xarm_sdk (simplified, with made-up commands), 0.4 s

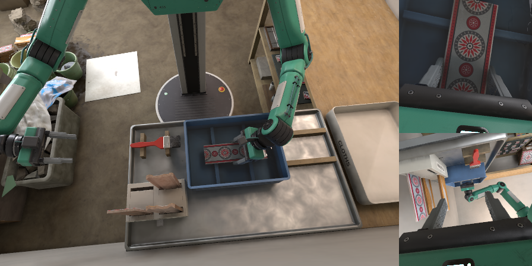R 565 -404 948, -1 91 -42, -100 -1 0, 70. L 576 146 799, 1 -52 -85, -100 -2 0, 75. Base. Camera 815 12 1570, -40 0 -92, 7 100 -3
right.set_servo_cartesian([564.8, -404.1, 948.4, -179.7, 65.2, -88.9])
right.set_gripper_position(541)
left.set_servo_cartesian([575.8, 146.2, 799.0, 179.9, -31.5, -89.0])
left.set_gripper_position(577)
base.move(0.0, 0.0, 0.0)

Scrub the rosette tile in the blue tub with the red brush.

right.set_servo_cartesian([564.8, -404.2, 948.2, -179.7, 65.1, -88.8])
left.set_servo_cartesian([577.1, 118.5, 799.4, 179.9, -31.4, -89.0])
left.set_gripper_position(499)
base.move(0.0, -0.1, 0.0)
